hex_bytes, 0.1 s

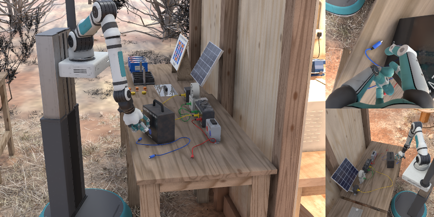R -123 834 1997, 31 90 31, 94 -24 -24, 46, tips 0 32 91, 33 -11 147, 21 28 147, -16 22 108, 18 6 106. Base. Camera 897, 0 33 94, 100 1 0

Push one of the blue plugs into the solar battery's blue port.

7EE7E681C86B8C5790B86800800800800800800800800800800800800800800800800800800
